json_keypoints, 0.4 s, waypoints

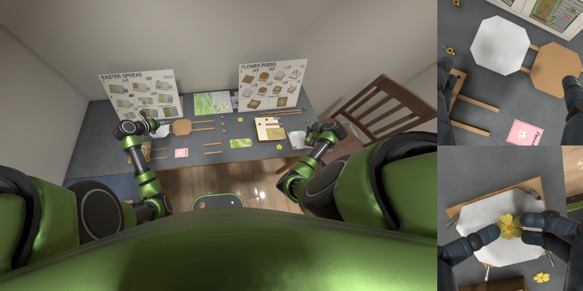R 451 -587 34, -1 0 -100, -98 21 1, 21, tips 0 -19 129, 12 18 130, -12 19 130. L 558 308 132, 47 9 -88, 33 -94 8, 126, tips 0 75 145, 12 -74 147, -12 -74 147. Base. Camera 93 -6 851, 41 -3 -91, -9 -100 0
{"right": {"points": [451.7, -587.9, 153.9, 470.9, -591.7, 33.8, 430.9, -583.2, 34.1], "thumb": [0.0, -19.2, 129.0], "index": [11.5, 18.4, 130.3], "middle": [-11.5, 19.1, 130.2]}, "left": {"points": [502.0, 297.6, 237.2, 582.4, 239.7, 137.5, 534.1, 377.1, 125.9], "thumb": [0.0, 75.2, 145.4], "index": [11.5, -74.1, 146.5], "middle": [-11.5, -74.1, 146.5]}, "base": [0.0, 0.0, 0.000]}

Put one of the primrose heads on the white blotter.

{"right": {"points": [451.6, -587.6, 137.9, 463.8, -590.2, 17.9, 438.0, -584.6, 18.0], "thumb": [0.0, -15.8, 127.7], "index": [11.5, 17.3, 130.1], "middle": [-11.5, 16.0, 128.6]}, "left": {"points": [502.2, 297.8, 237.2, 582.6, 239.9, 137.6, 534.3, 377.3, 125.8]}}
